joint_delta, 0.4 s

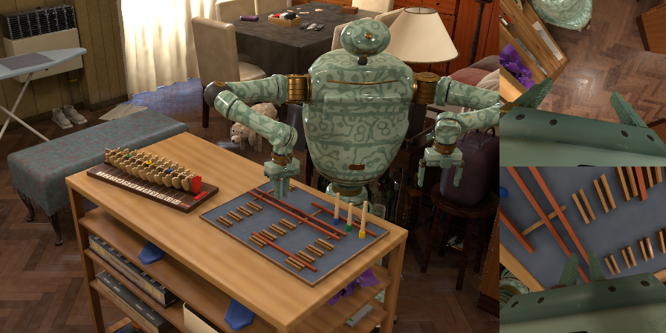R joints 117 64 -119 122 -119 88 3, 421 -299 79, 6 -1 -100, 47 -88 4, 20. L joints 98 60 -93 132 120 -106 105, 371 234 95, 0 0 -100, 0 100 0, 110. Torso joints 304. Base. Camera 1999 -391 1016, -88 -1 -47, 0 100 -1

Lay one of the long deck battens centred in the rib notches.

R444350531416550470438500 B500500500
